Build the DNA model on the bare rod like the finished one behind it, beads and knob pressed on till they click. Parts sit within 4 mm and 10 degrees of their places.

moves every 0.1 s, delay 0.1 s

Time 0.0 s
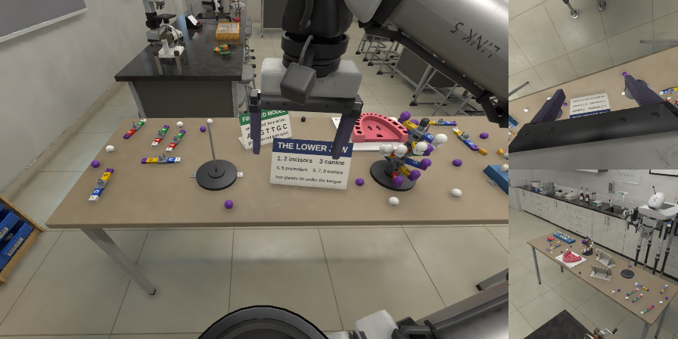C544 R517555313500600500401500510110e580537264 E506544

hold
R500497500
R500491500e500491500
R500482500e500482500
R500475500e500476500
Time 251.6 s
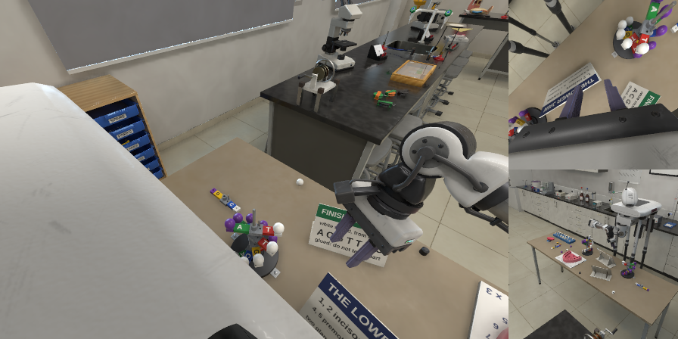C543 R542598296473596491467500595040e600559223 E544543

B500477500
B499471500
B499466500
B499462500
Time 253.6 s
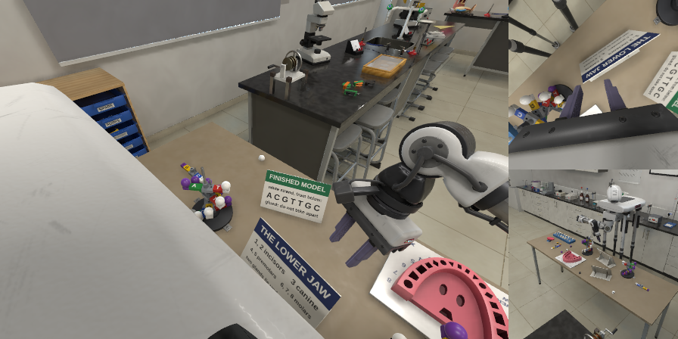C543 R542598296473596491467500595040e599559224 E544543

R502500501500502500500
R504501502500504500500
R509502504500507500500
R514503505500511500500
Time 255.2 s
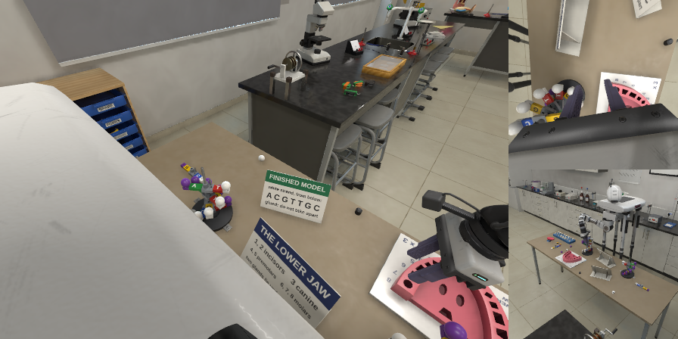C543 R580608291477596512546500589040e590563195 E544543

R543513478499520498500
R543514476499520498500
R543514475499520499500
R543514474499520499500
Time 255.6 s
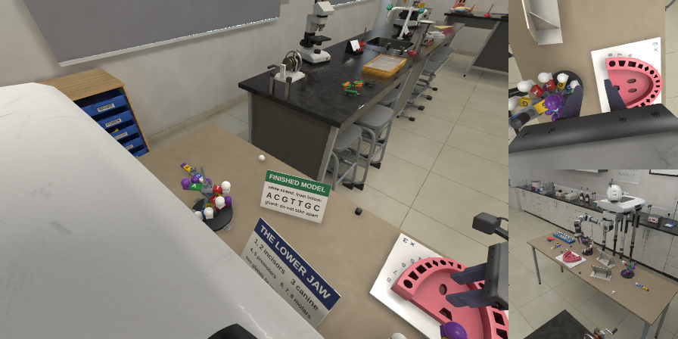C543 R598614282482597517569500572040e585565186 E544543

R544515473499520499500
R543515472499520499500
R543515471499521499500
R542515470499520499500
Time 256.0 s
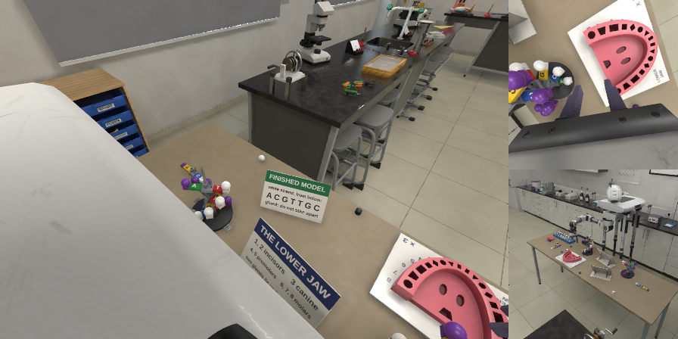C543 R616620270488597520587500549040e581568180 E544543

R542515469499520499500
R541515469499520500500
R540514469499521500500
R539515469499520499500
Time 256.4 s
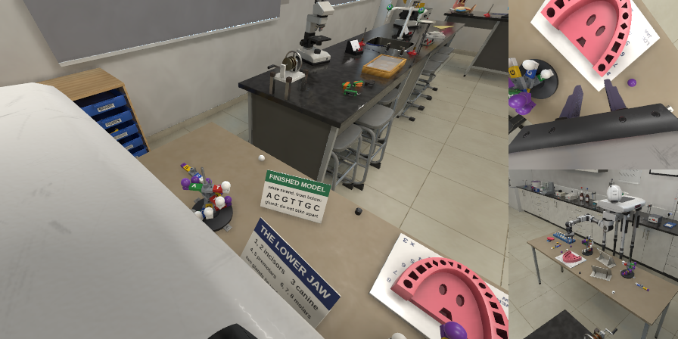C543 R633626257495598521597500522040e578570177 E544543

R539515469499520499500
R538515468499520500500
R537514468499520500500
R536515469499520500500
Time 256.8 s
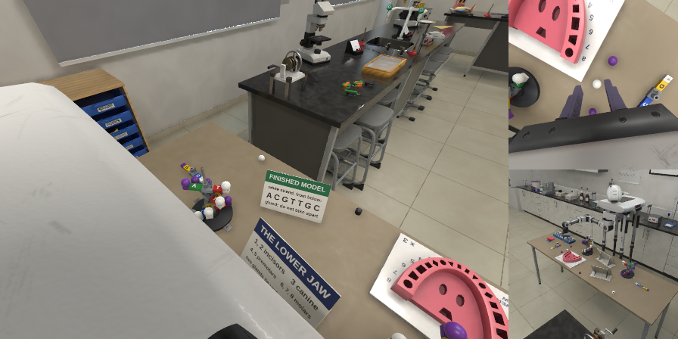C543 R649632244501598521600500493040e578572176 E544543

R535516469498520500500
R535516469498521500500
R535515469499521500500
R534516469499520500500
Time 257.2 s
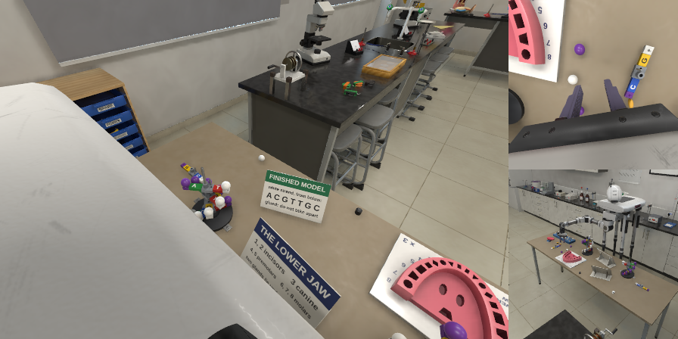C543 R663638230506598518594500465040e581575179 E544543

R532517471499520500500
R529518473499519500500
R524516478499517500500
R518514484499514500500
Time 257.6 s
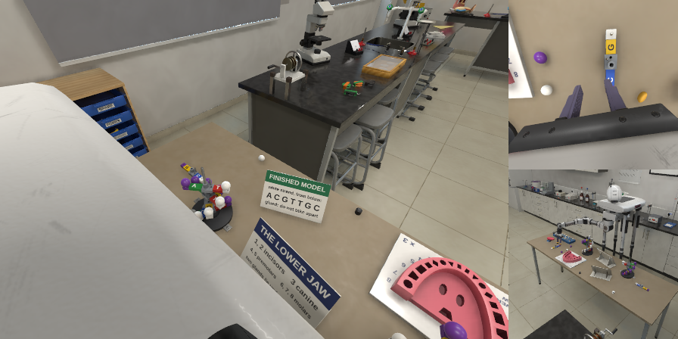C543 R676645218510598515580501440040e585579184 E544543

R511512491499509500500
R507509496500505499500
R503504499500503499500
hold
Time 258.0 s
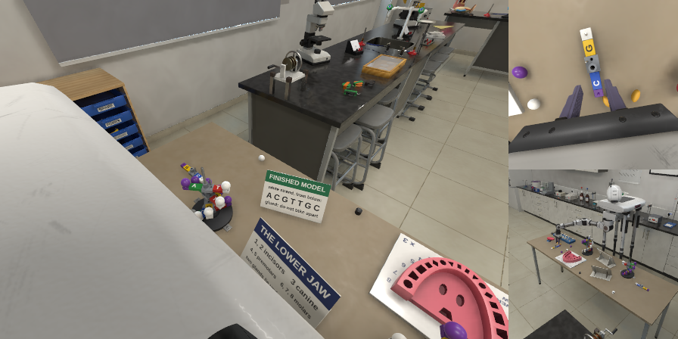C543 R681650213512598512570500429040e587582188 E544543

hold
hold
hold
R500503499
R499507498
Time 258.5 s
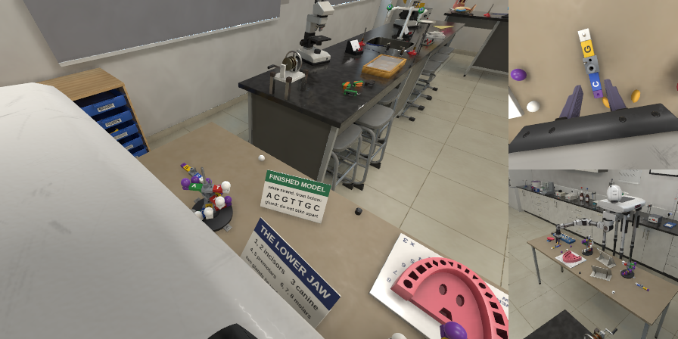C543 R682650213513598512569500428040e587582188 E544543

R498514496500500501500
R498519496
R499522497
R500521499
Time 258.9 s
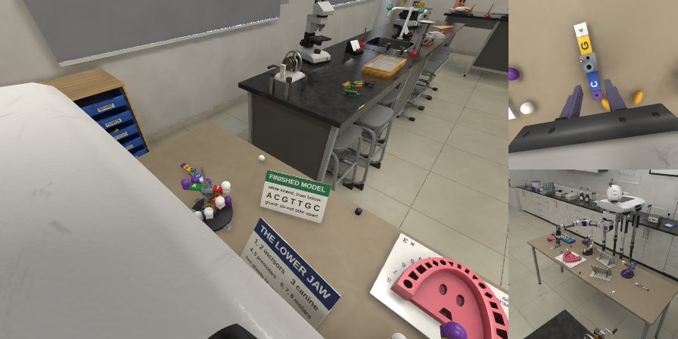C543 R681655212512599512569500428040e587584188 E544543

R499517500
R500511500
R500505500
hold
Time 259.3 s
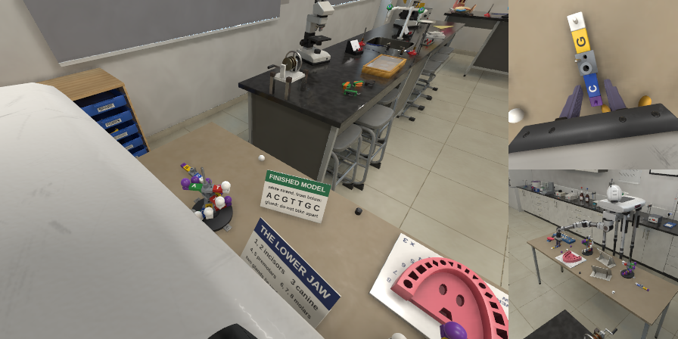C543 R681662211512599512569500428040e587588189 E544543

hold
R500500500500500500460
hold
hold
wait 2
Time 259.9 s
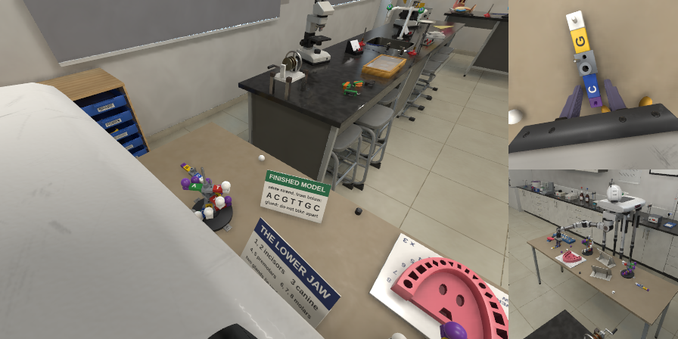C543 R681663211512599512569500428036e587588189 E544543

hold
hold
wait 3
R500495500
R499489501
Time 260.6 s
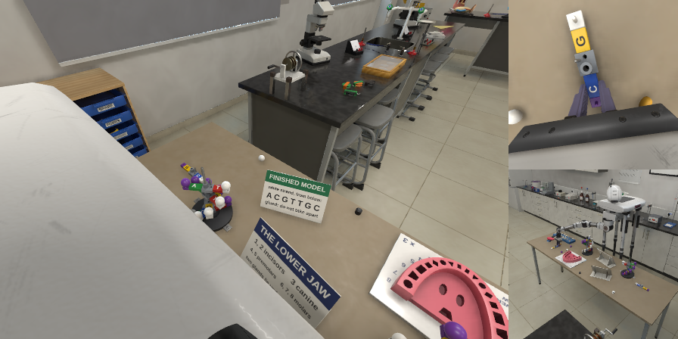C543 R681663211512599512569500428021e587588189 E544543

R496481503500501500500
R492476507
R482472515500501500500
R473472524
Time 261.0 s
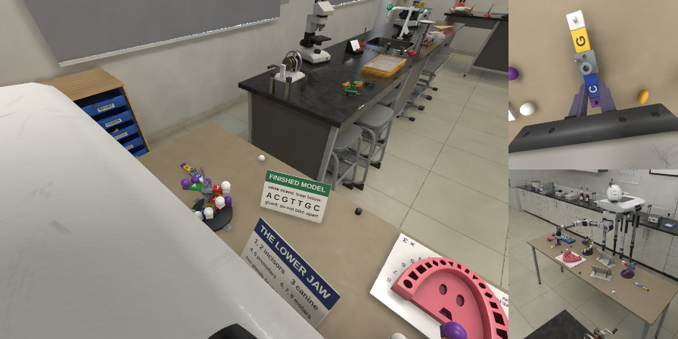C543 R679655213512599512569500427021e586584186 E544543

R466472530500501500500
R462473534500502501500
R460474535
R459476535500501501500
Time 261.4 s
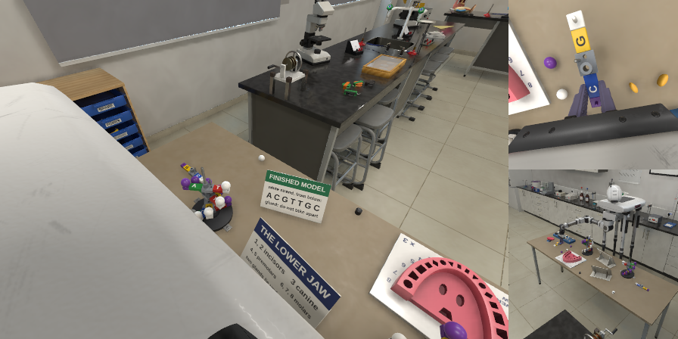C543 R665644226513599511567500426021e580575178 E544543

R459477536501502500500
R458478536
R458479536500501501500
R458480536500501501500
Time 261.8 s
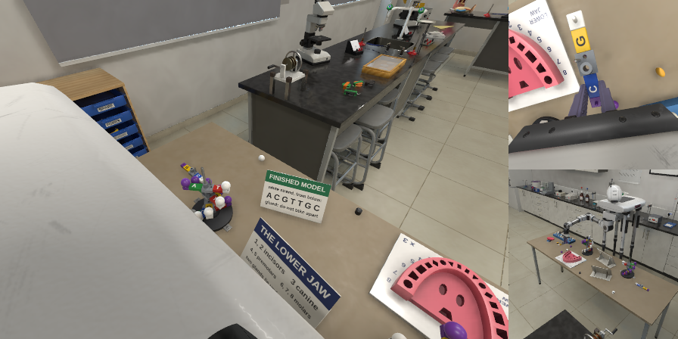C543 R648635241513598512566500425021e576567174 E544543

R458481537500502500500
R457482537
R457482536500501501500
R457483536500501501500
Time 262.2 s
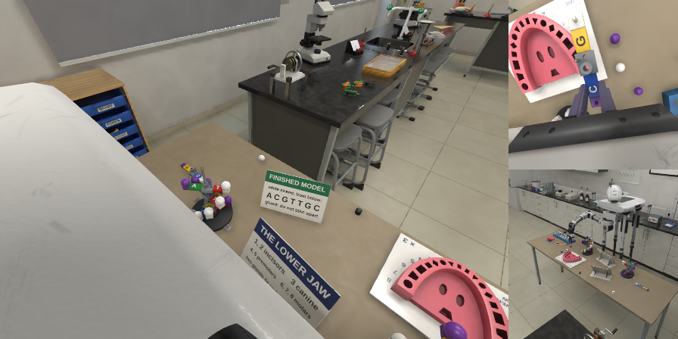C543 R630627256514598511564500423021e575559175 E544543

R457484536
R456485536500501500500
R456485535500502500500
R456485535e512489520
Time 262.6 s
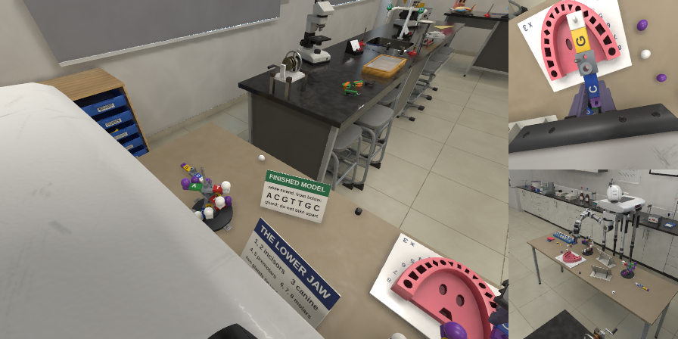C543 R613620272514599511563500422021e577551180 E544543

R455487535500501501500e518504521
R455488535500502501500e520504525
R455489535e520498531
R455488535500501500500e522500536
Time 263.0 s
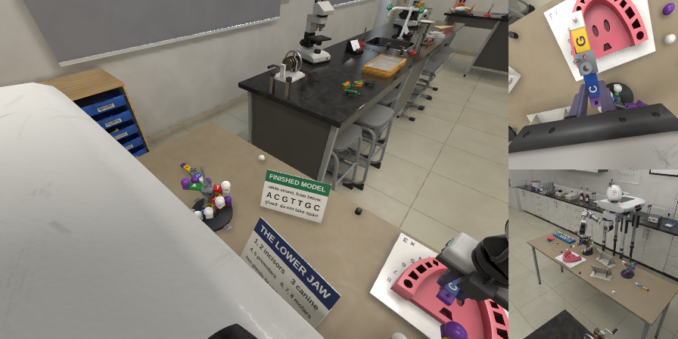C543 R594615286514599510560500420021e583549190 E544543

R454489535500501500500e522500541
R454490534e519495546
R454491534500502501500e520501551
R454492534e517501555
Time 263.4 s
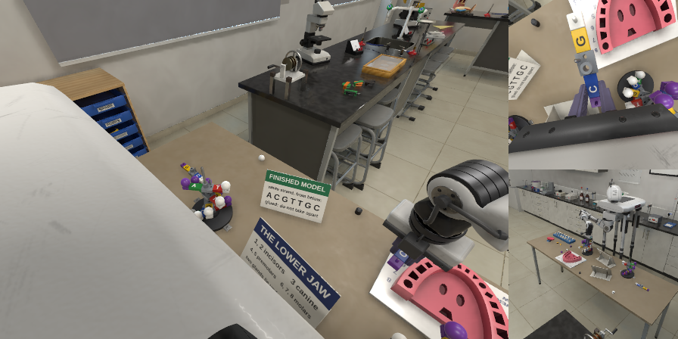C543 R576610301514599510559500420021e591548207 E544543

R454493534500502500500e512495558
R453492533e508499564
R452493533500501500500e504500565
R452494533500501501500e500504567
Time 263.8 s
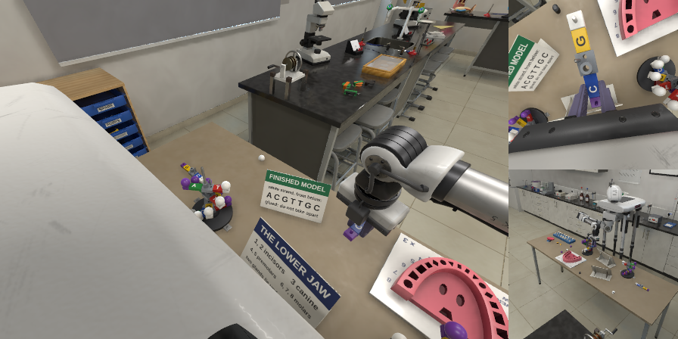C543 R556607315514599510557500418021e597547231 E544543

R453494533500502500500e495504568
R452495532e488499565
R451496532501501500500e480491561
R451495532501501500500e476492558
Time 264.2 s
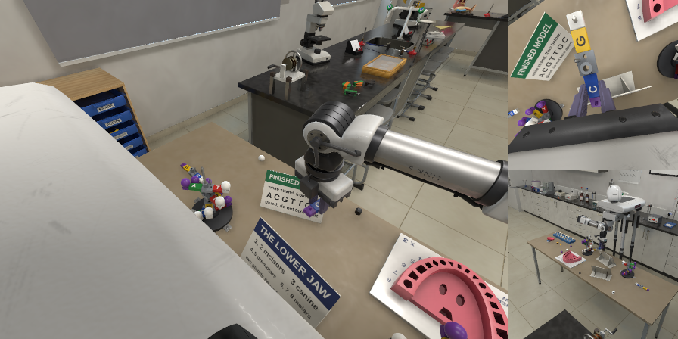C543 R537605329514599509555500417021e594548259 E544543

R451495531500502500500e475505560
R451497530e472509558
R450498530500501501500e466503553
R449497529501501500500e462496547
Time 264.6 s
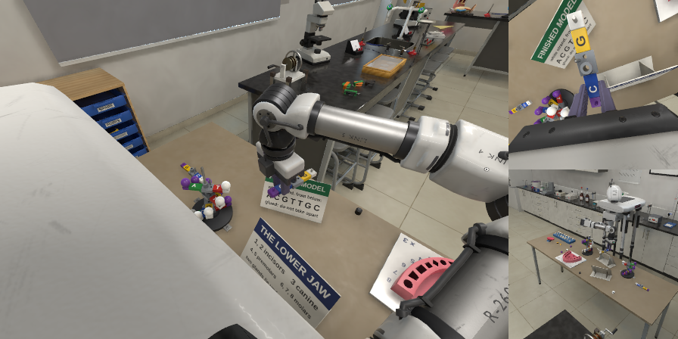C543 R517604342515599509554500416021e583548284 E544543

R449497528501502500500
R448497528
R448498527500501501500
R447498525500501500500
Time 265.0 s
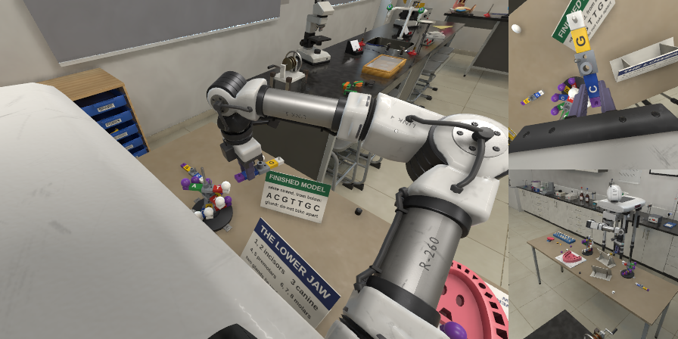C543 R495603355515599509552500414021e566546303 E544543

R447497522500501500500
R446497520501502500500
R446497517
R446498513501501500500e449507520
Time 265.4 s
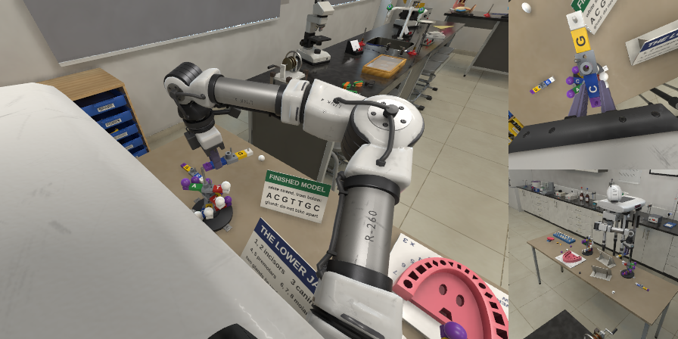C543 R473601364515599509550500413021e546546315 E544543

R453499508500501500500e456507515
R461502503
R475504500500501500500
R486506498
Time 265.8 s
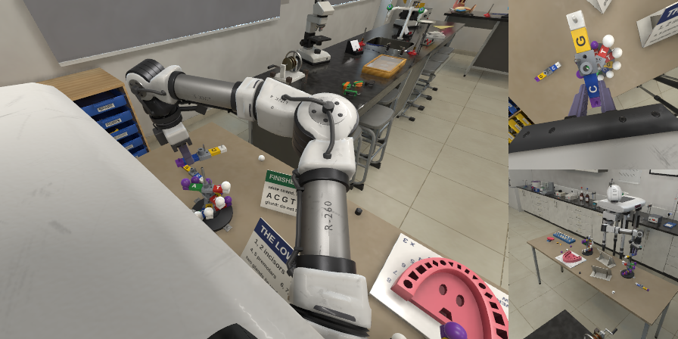C543 R455602367515599508549500413021e527548322 E544543

R495504499
hold
hold
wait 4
R503500497
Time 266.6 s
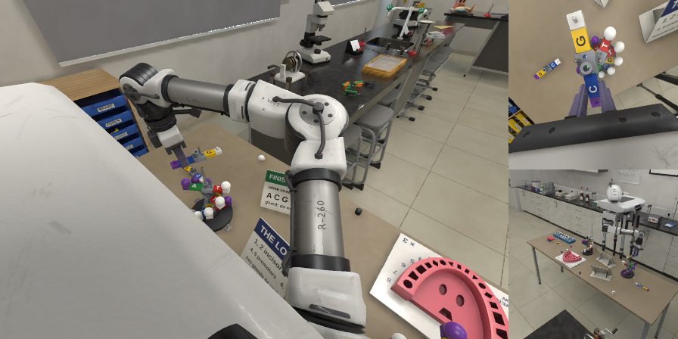C543 R453603367515598508548500412021e524549323 E544543

R506501493501501500500
R508503490502501501500
R508505489502501501500
R506506492
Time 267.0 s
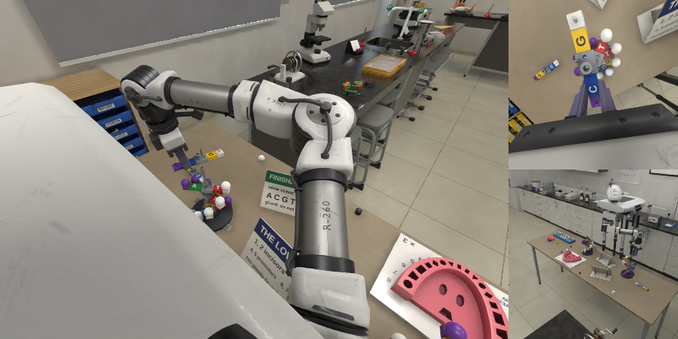C543 R455604364515598510547502412021e527548322 E544543

R503506497500501500500
R501508500
R500510500
R499514500
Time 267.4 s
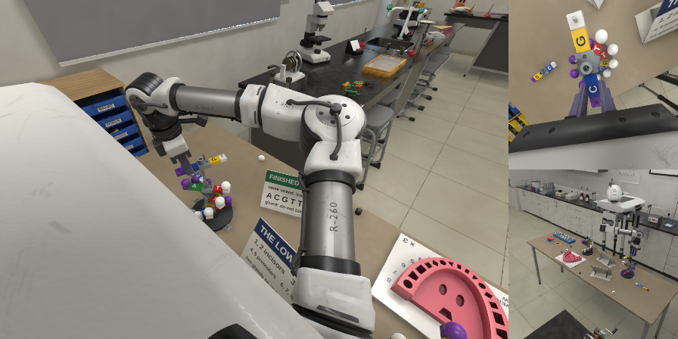C543 R456606362514598510546502411021e530549322 E544543

R500519500
R500526500
R500529500
R500524500
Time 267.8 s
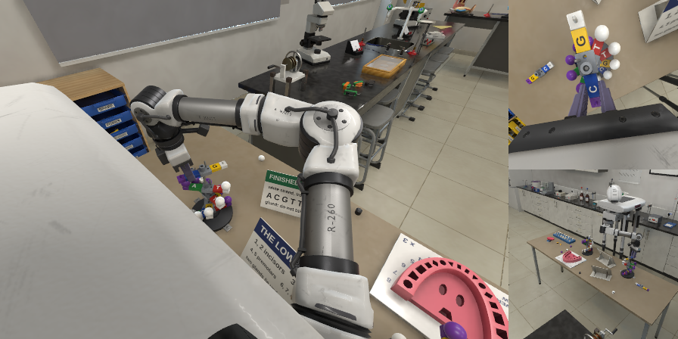C543 R456614362514598510547502412021e530552323 E544543

R500517500
R500512500
R500509500
R500505500
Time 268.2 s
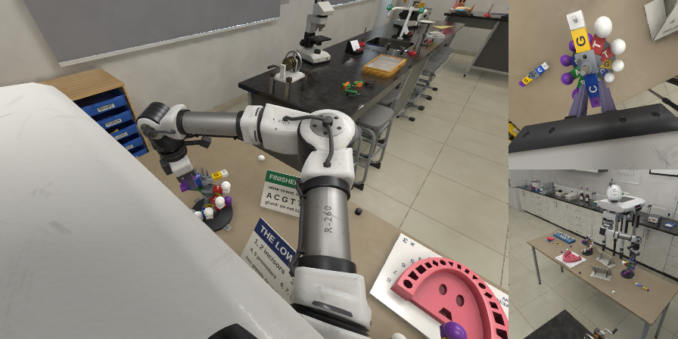C543 R456622362514598510547503412021e530556324 E544543

hold
hold
R500501500500500500510
R500500500500500500506
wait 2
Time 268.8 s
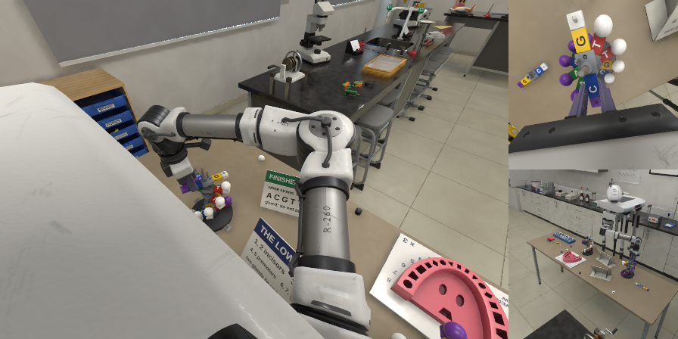C543 R456623362515598511547502412021e530556324 E544543

hold
hold
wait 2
R498495499
R497490498500500500521
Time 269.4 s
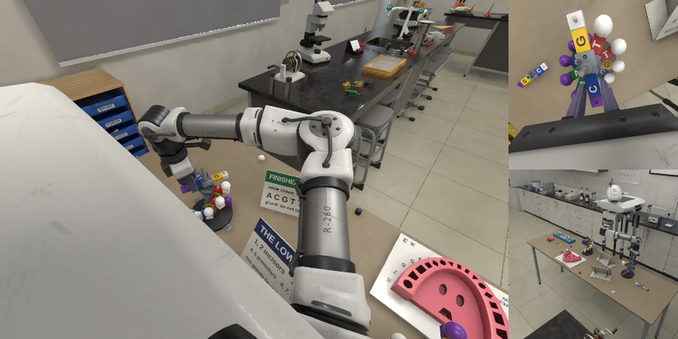C543 R456623362515598511547503412027e530556324 E544543

R495482497500499500500
R497478498500497499500
R506479504501494498500
R518484511502492497500
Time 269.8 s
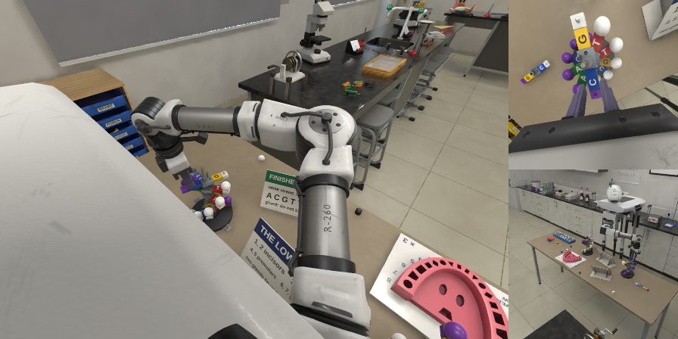C543 R455617362515598511548502412029e529553323 E544543

R532492519502491496500
R541499526503489496500
R546505531503488496500
R548509534503488496500
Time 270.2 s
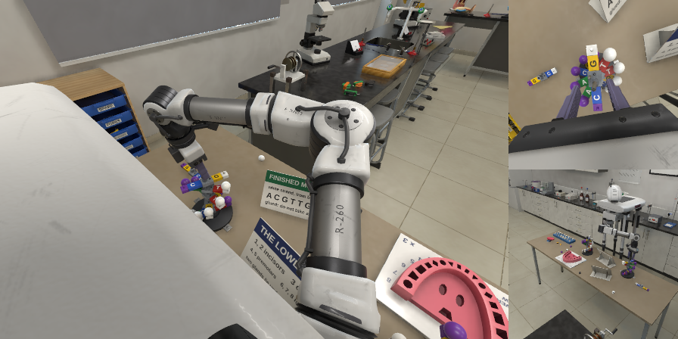C543 R466613368518597516559502419048e536550321 E544543

R546512536504488496500
R544514538504488496500
R541515540504487496500
R539517542504487497500
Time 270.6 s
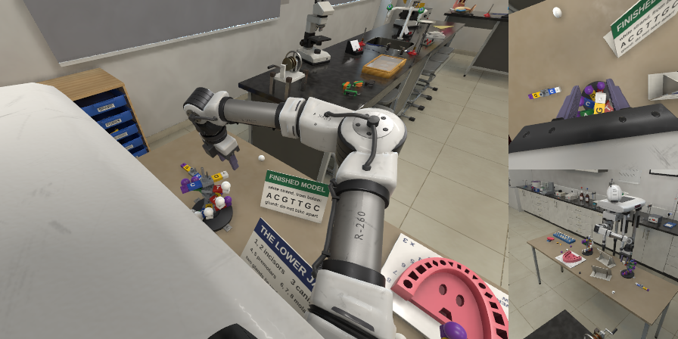C543 R485617383521595524573501431048e546553318 E544543

R536519544504486497500
R533520546505486497500
R529521547505485498500
R525523548505485498500
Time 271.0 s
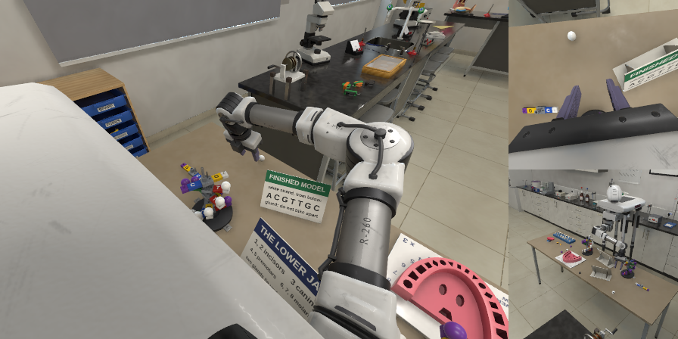C543 R501624400520593532585501447048e550559317 E544543

R522525550505484498500
R517526551505484498500
R511528550505483499500
R503530547505483500500
